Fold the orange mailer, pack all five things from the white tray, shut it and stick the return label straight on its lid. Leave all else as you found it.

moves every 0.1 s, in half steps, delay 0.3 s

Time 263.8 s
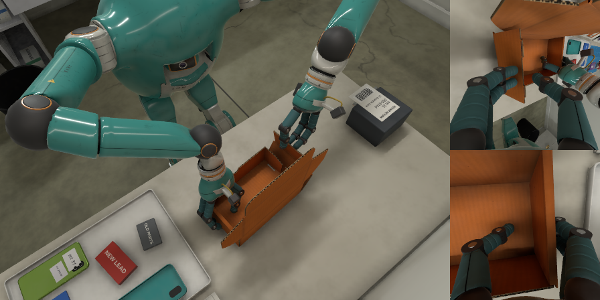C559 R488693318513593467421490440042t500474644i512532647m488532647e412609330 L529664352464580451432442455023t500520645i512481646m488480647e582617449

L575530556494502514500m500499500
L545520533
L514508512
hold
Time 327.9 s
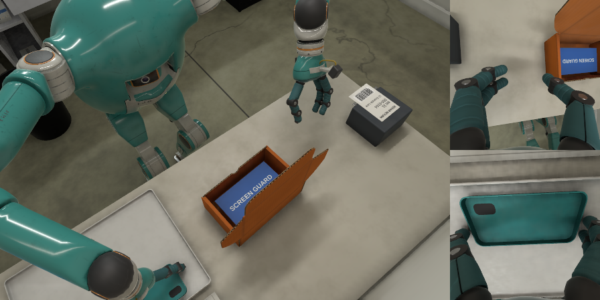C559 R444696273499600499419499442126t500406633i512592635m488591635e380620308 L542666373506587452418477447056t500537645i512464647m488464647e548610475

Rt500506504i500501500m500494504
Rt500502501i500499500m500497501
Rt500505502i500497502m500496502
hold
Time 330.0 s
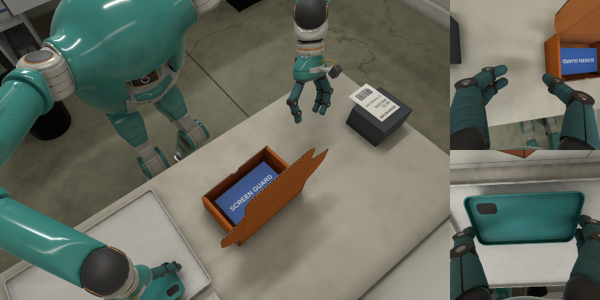C559 R444687274499600499419499442126t500414639i512586639m488586639e379618309 L542666373506587452418477447056t500537645i512464647m488464647e548610475

R550466583500496498500
R554468581
R562476578
R568484576500496500500
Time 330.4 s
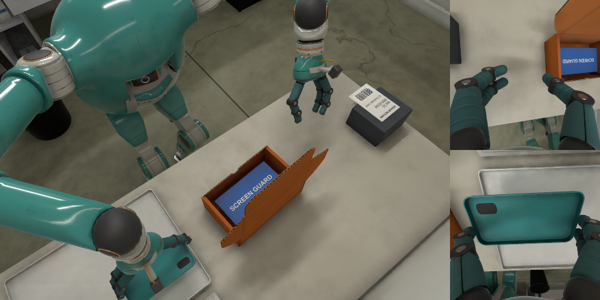C559 R452677288499600499420499441126t500414639i512585639m488585640e381612311 L542666373506587452418477447056t500537645i512464647m488464647e549610475

R574492570500496498500e566484512
R580498566500496498500
R582500562
R584502560502498498500
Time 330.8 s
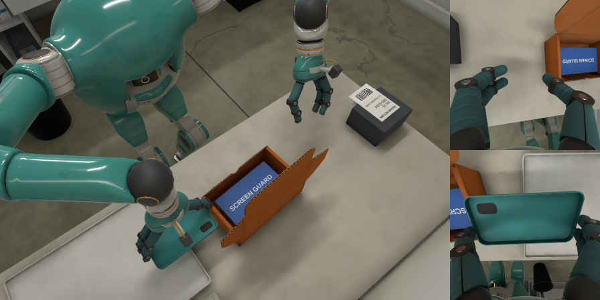C559 R465672305500600498421499439126t500414639i512585639m488585640e390608312 L542666373506587452418477447056t500537645i512464647m488464647e549610475

R584502560500496498500
R584504560500496498500i500497502m500497502e581500534
R584504560
R577502556500498498500
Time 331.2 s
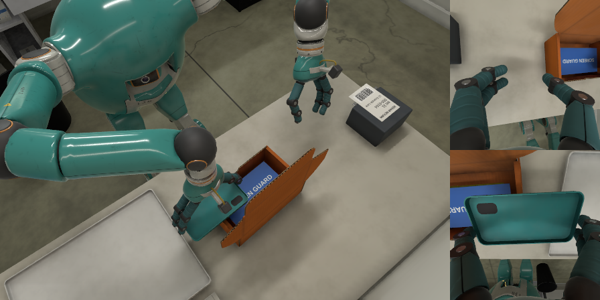C559 R482671319501600498422499437126t500414639i512585639m488585640e407607316 L542666373506587452418477447056t500537645i512464647m488464647e549610475

R547502535
hold
R500500500
hold
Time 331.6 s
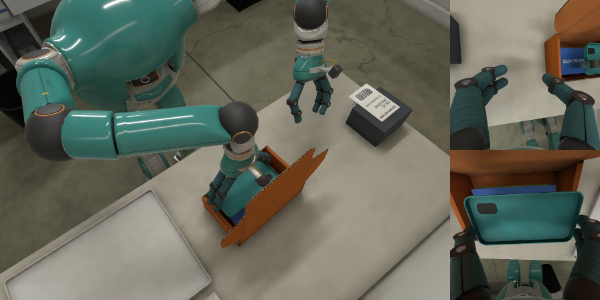C559 R500672332501600498424499435126t500414639i512585640m488585640e425608324 L542666373506587452418477447056t500537645i512464647m488464647e549610475

R500504500
R500524500
R500544498
R500550500
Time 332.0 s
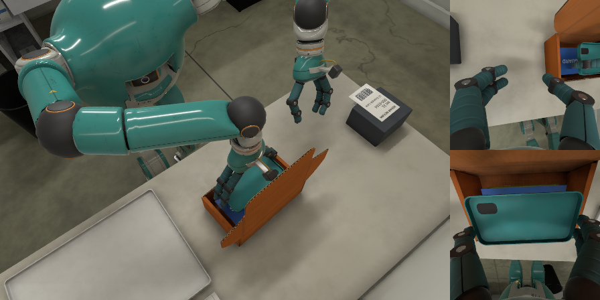C559 R502672333502600497424500435126t500414639i512584640m488584640e427608325 L542666373506587452418477447056t500537645i512464647m488464647e548610475

R500544502
R500536500
R498528500
R498516500
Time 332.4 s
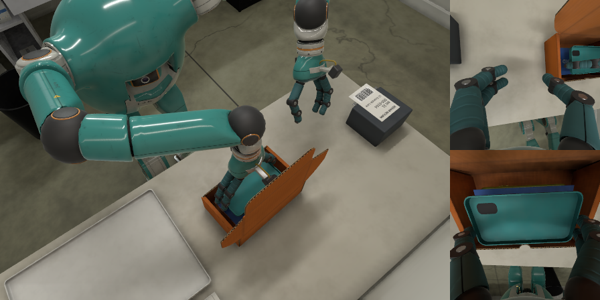C559 R502680333502600498424500435126t500414639i512584640m488584640e428612324 L542666373506587452418477447056t500537645i512464647m488464647e549610475

hold
hold
Rt500502501
Rt500501500i500499500m500499500
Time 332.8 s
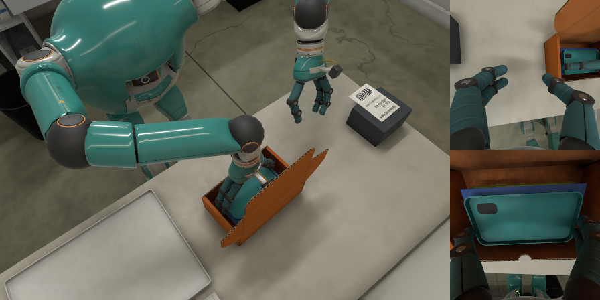C559 R502686333502600497424500435126t500414639i512584640m488584640e428615323 L542666373506587452418477447056t500537645i512464647m488464647e549610475

Rt500499499i500501499m500501499
Rt500498498i500503498m500502498
Rt500496497i500504497m500504497
Rt500495497i500505497m500505497
Rt500496497i500504497m500506496
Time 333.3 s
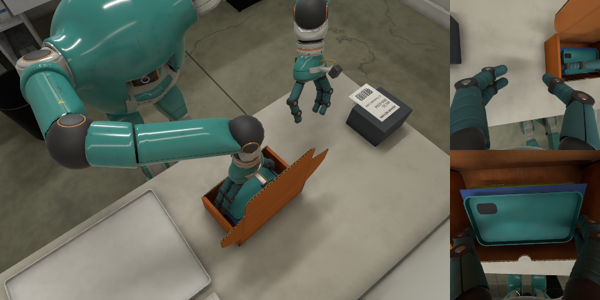C559 R502686333502600497424500435126t500414638i512584640m488584640e428615323 L542666373506587452418477447056t500537645i512464647m488464647e549610475

Rt500497498i500503498m500504497
hold
hold
Ri500501499
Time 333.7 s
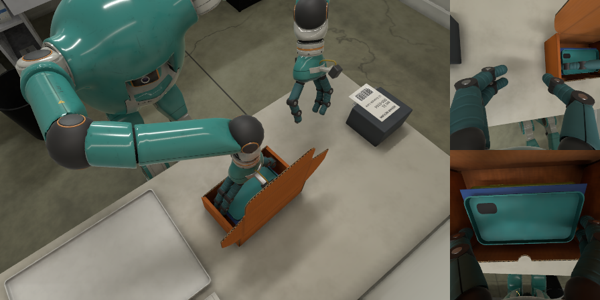C559 R502686333502600497424500435126t500409635i512589637m488589637e428615323 L542666373506587452418477447056t500537645i512464647m488464647e549610475

Rm500502499
R500496500
R500468500
R500438498e494466510
R500426500m500502499
R500430500
R500458500m500500499
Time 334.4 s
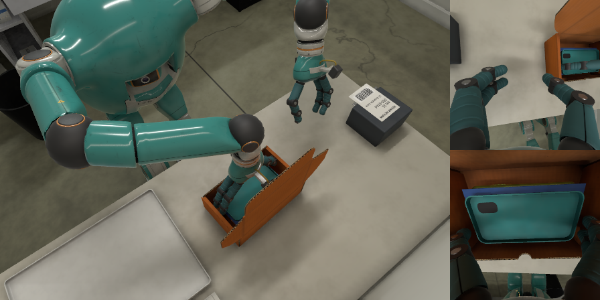C559 R502683333502600498424500435126t500407634i512591635m488591636e428613324 L543666373506587452418477447056t500537645i512464647m488464647e549610475

R500486500m500499500
R500500500
hold
R496500498500500498500t500504503i500497503m500496503 Lt500496500i500504500m500504500
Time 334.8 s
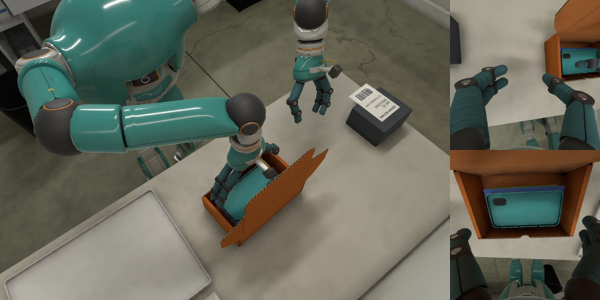C559 R502670333502600497424500435126t500407634i512591635m488592635e427607326 L542666373506587452418477447056t500537645i512464647m488464647e549610475

R478496485498500494500t500512508i500489508m500489508 L498500498t500488500i500512500m500512500
R457492469498498488500t500512508i500489508m500489508 L494500496502500502500i500512500m500512500
R445492461498498484500t500512508i500488508m500489508 L492498494504500502500t500497500i500502500m500502500
R443492461498498484500t500510505i500488506m500489506 L494498496504500502500t500489497i500508498m500508498
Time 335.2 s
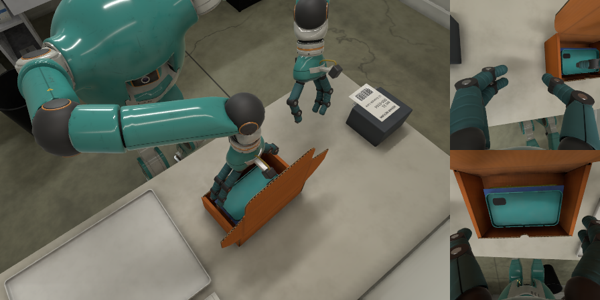C559 R501670333503600497424501435126t500409635i512590636m488590636e426607325 L543666373506587452418477447053t500536645i512465647m488465647e549610475

R445492461496498486500t500509503i500488504m500488504e415490474 L496500496t500497499i500503499m500502499
R445492463496500486500t500508502i500488502m500487502 L496500496502500504500t500488497i500510498m500510498
R443490463498500486500i500488501m500489501 L494500496t500501502i500500501m500501501
R443490461498498486500t500503500i500488500m500488500 L494500496502498502500t500496500i500503500m500504500
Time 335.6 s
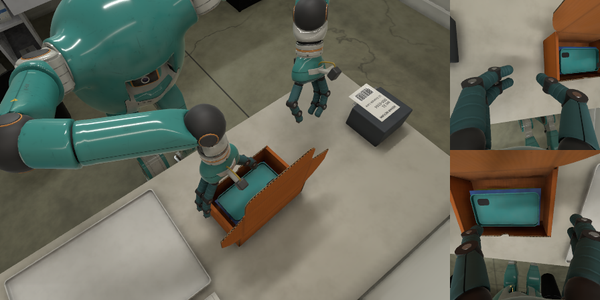C559 R490668325514599495425508434126t500424644i512576645m488576645e410605318 L541665372505588454419477447032t500524644i512475646m488475646e549610473

R445492461498498486500t500504500i500488500m500488500 L494500496504498502500t500505502i500497501m500497501
R445492461498498486500t500510500i500489500m500488500 L494498496504500502500
R443492461498498486500t500511500i500488500m500488500 L494498494502500502500
R443494461498498486500t500510500i500488500m500488500e416510504 L496498494502500502500
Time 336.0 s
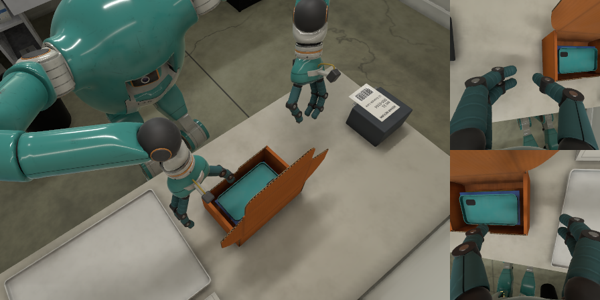C559 R478666317525597493427514433113t500430646i512560647m488561647e391605314 L540666371504589455420476446024t500520645i512479646m488479646e549609472

R443494463498500486500t500508500i500488500m500488500 L496500496502500502500
R449492465498500486500t500508500i500488500m500488500 L494500496502500502500
R467496479498500492500t500509500i500488500m500488500 L496500498502500502500
Rt500510500i500488500m500488500
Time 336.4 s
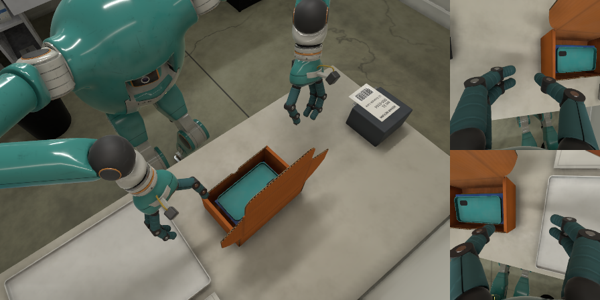C559 R466664308536593492430521432087t500442646i512546647m488547647e372608313 L539665370502590457420476445030t500524645i512477646m488477646e549608470

Rt500510500i500488500m500488500
R502500500500500500500t500510500i500489500m500488500
Rt500510500i500495500m500495500
Rt500511500i500495500m500495500
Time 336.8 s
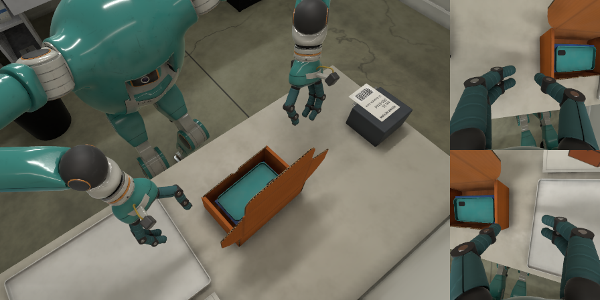C559 R460664305541591491431524432063t500453646i512533647m488533647e362610315 L538665370501591458420476445030t500524645i512477646m488477646e549608468

Rt500512500
Rt500513500
Rt500505499i500495499m500495499
Ri500499500m500499500
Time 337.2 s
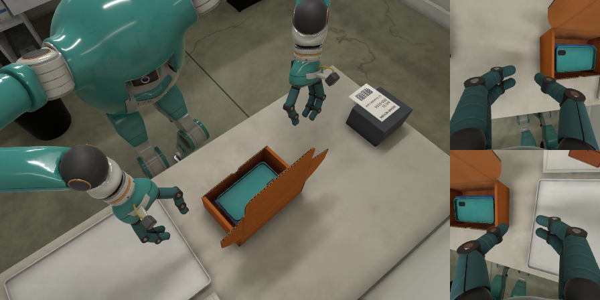C559 R460664305541591491431524432043t500465646i512525647m488525647e362610314 L538665370501591458420476445030t500524645i512477646m488477646e549608468

R504500494498490498500t500502500 L504500494498508498500
R512498488494476496500t500503500i500502500m500502500 L512500486496524496500
R516498482492466494500 L516500482494534494500
R518500482492464494500m500501500 L515498480492536492500
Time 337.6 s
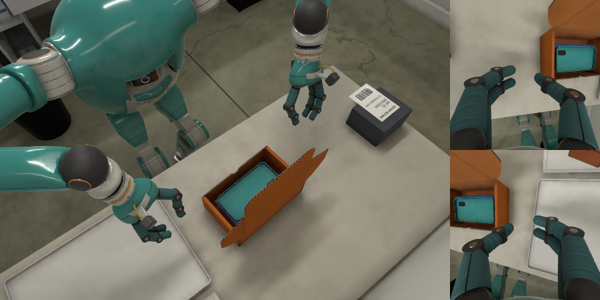C559 R461664305541591491432524431032t500473645i512521646m488521646e362610314 L538665370501591458420476446030t500524645i512477646m488477646e549608468

R517500480492464494500 L515498480492536492500
R515500480492464494500 L517498480492536492500
R518500482492464494500 L517498480492536494500
R518500482492464494500 L517498480494536494500
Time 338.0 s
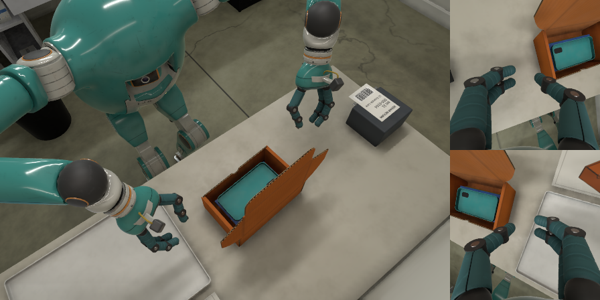C559 R464663301546589497452522415031t500475645i512523646m488523646e363612314 L541665366495589454408478468030t500524645i512477646m488477646e550610468

R518498482492464494500 L517498480492536492500e501502480
R518500482492464494500e520506493 L517498478492536492500
R518500482492464494500e524506493 L517498480492536492500
R517500480492464494500e524508493 L515500480492536492500
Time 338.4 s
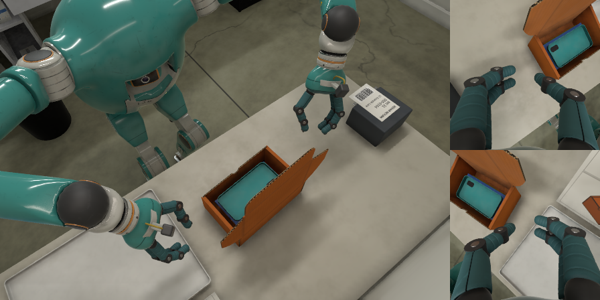C559 R469663296550586506481518403031t500476645i512523646m488523646e367615312 L545665360485586452402482499030t500524645i512477646m488477646e551612464

R517500480492464494500 L517498480492536492500
R518498482492464494500 L515498478494536492500
R516500482492466494500 L517500480494536492500
R518500482492466494500 L515498478492536494500
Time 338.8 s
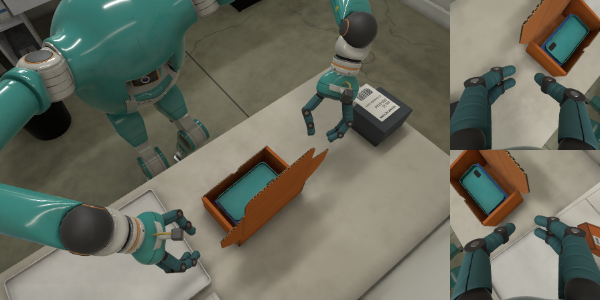C559 R473662292551585515509512401031t500476645i512523646m488523646e373617310 L549664356476584452404488527030t500524645i512477646m488477646e551614458

R520500481492464494500 L515498478492536494500
R522500483492464494500 L513498476492536492500
R528500495492468494500 L501498470494532492500
R538500511494476496500 L483500462496524494500
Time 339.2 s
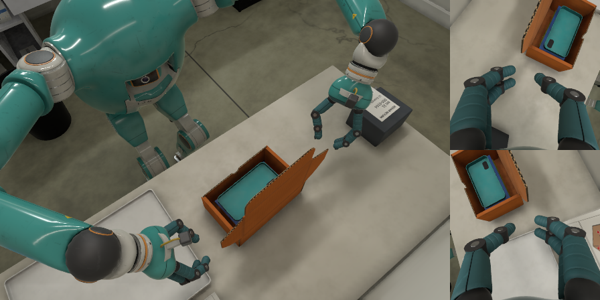C559 R476662289550584523532506406031t500476645i512523646m488523646e378619309 L551664352468583455413494549030t500524645i512477646m488477646e552617452

R545500525498486498500 L469500461496514496500
R547500533 L461498461
R535500527e518492506 L467498473500500500500
L484500488
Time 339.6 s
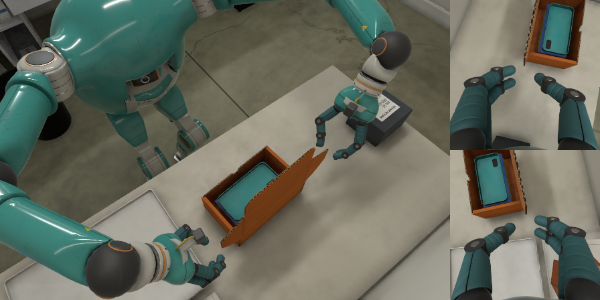C559 R483662290547583529552501414031t500476645i512523646m488523646e389622308 L550664345463583459425500567030t500524645i512477646m488477646e550620442

R502498502
hold
R500500500t500501500 Lt500499500
Rt500505500i500495500m500495500 L500500500t500495500i500504500m500504500
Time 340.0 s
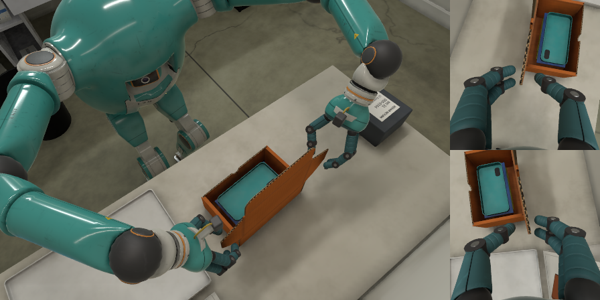C559 R489662294547583530553501415031t500476645i512523646m488523646e394621309 L545663340463583459426500567030t500524645i512477646m488477646e549620437

hold
Rt500505500 Lt500495500i500504500m500504500
Rt500505500i500495500m500495500 Lt500495500i500504500m500504500
Rt500505500i500495500m500495500 Lt500495500i500504500m500504500
Rt500505500 Lt500495500i500504500m500504500
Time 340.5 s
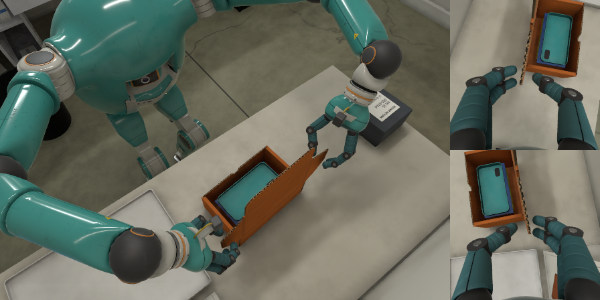C559 R489662294547583530552500415023t500480645i512519646m488519646e394621309 L545663340463583459426500567023t500520645i512480646m488480646e549620437

Rt500505500i500495500m500495500 Lt500495500i500504500m500504500
Rt500505500i500495500m500495500 Lt500495500i500504500m500504500
Rt500505500i500495500m500495500 Lt500495500i500504500m500504500
Rt500505500i500495500m500495500 Lt500495500i500504500m500504500
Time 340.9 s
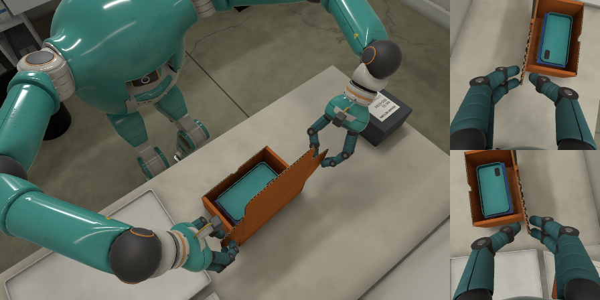C559 R489662294547583530552500415012t500485645i512515646m488515646e394621309 L545663340463583459426500567013t500514645i512484646m488484646e549620437

Rt500505500i500495500m500495500 Lt500495500i500504500m500504500
Rt500504500i500495500m500499500 Lt500496500i500504500m500504500
Rt500505498i500497499m500495498 Lt500501500i500504500m500499500
Rt500514492i500490495m500488494 Lt500501500i500505500m500499500
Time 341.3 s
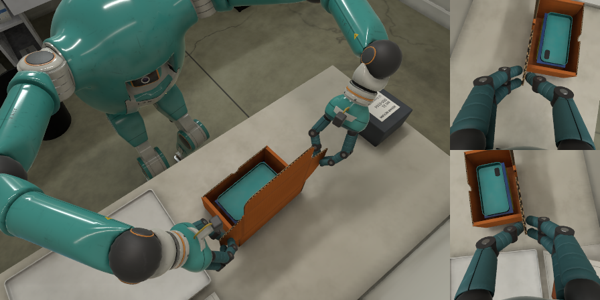C559 R489662294547583530552500415002t500491646i512509647m488510647e394621309 L545663340463583459426500567003t500508645i512489646m488488646e549620437

Rt500522487i500484491m500481491 Lt500494497i500503498m500505498
Rt500523485i500482490m500480490 Lt500483492i500509495m500512495
Rt500523486m500480490 L500500500t500475486i500515492m500519492
Lt500475485i500518491m500519491
Ri500482491 Lt500477486
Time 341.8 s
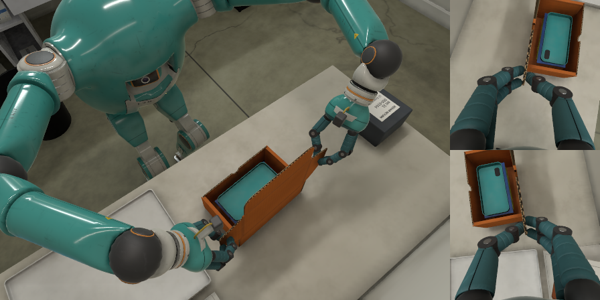C559 R489662294547583530552500415000t500493645i512507646m488509646e394621309 L545663340463583459426500567000t500507646i512492646m488489646e549620437

hold
Lm500519491
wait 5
R500500500500502498500 L500500502500498500500
R496498506498516498500 L494500504498484500500e503484526
R494498514498530498500 L488500508496470500500
R492498518498536496500 L484500510496464500500
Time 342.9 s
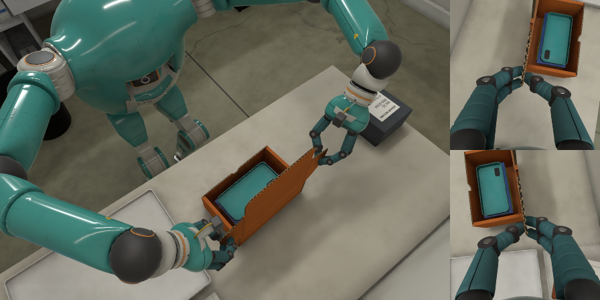C559 R489662294547583530552500415000t500494645i512507646m488509646e394621309 L545663340463583459426500567000t500505645i512492646m488490646e549620437

R494498518498536496500 L484500510498462500500
R496498518500536496500 L482500508498462500500
R496498518500538496500 L482502508496464500500
R496498518498538496500 L482502508496464500500
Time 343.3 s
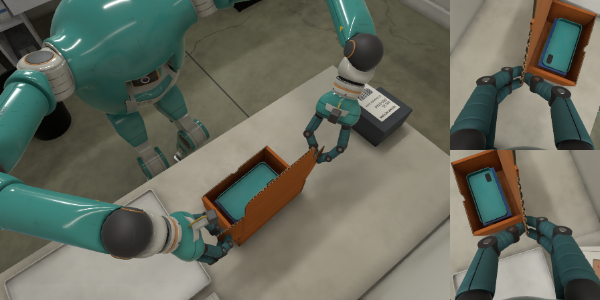C559 R487662296554582517532498405000t500494645i512507646m488509646e386619309 L543664342473582450413502549000t500505645i512492646m488490646e550616444

R497498520498536496500 L482502508498462500500
R498498518500536496500e486472510 L484502506498462500500
R498500518500538496500 L484502506496462498500
R498500518500538496500 L484502506496462500500
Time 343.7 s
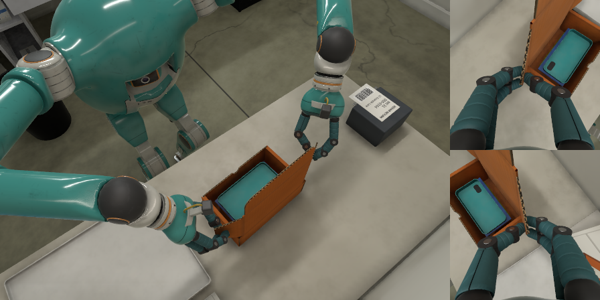C559 R486663300559581498502496400000t500494645i512507646m488509646e378614310 L539664344491581442402503520000t500505645i512492646m488490646e550611452

R498500518500538496500 L482504504496462500500t500478487m500520490
R500500518500538494500 L482504502496462500500e488476486
R503500520500538494500 L482504502496462502500
R505502522500538494500 L480504501494462502500
